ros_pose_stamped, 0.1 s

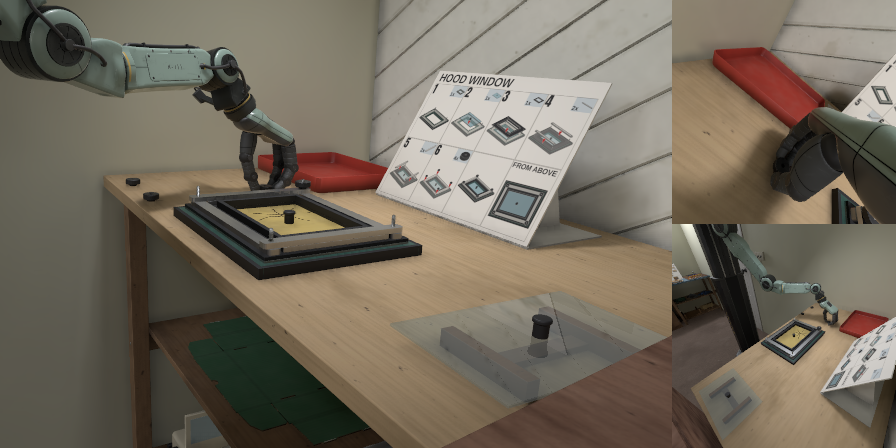R 707 310 19, 0 0 -100, 99 13 0, 23, tips 19 33 148, 27 76 150, 5 75 150, -16 69 145. Base. Camera 216 -880 283, 47 84 -26, 88 -48 5
pose: {position: {x: 0.7073, y: 0.3104, z: 0.0187}, orientation: {x: -0.661, y: -0.750, z: 0.000, w: 0.002}}
gripper: {position: 0.0229}
thumb: {thumb_x: 0.0187, thumb_y: 0.0333, thumb_z: 0.1483}
index: {index_x: 0.0271, index_y: 0.0756, index_z: 0.1496}
middle: {middle_x: 0.0051, middle_y: 0.0751, middle_z: 0.1497}
ring: {ring_x: -0.0162, ring_y: 0.0689, ring_z: 0.1452}
base: {forward: 0.0000, left: 0.0000, turn_left: 0.000}

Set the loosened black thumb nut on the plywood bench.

pose: {position: {x: 0.7072, y: 0.3103, z: 0.0177}, orientation: {x: -0.661, y: -0.750, z: 0.000, w: 0.001}}
gripper: {position: 0.0241}
thumb: {thumb_x: 0.0187, thumb_y: 0.0324, thumb_z: 0.1483}
index: {index_x: 0.0271, index_y: 0.0765, index_z: 0.1496}
middle: {middle_x: 0.0049, middle_y: 0.0758, middle_z: 0.1496}
ring: {ring_x: -0.0162, ring_y: 0.0704, ring_z: 0.1452}
base: {forward: -0.0001, left: 0.0000, turn_left: 0.000}
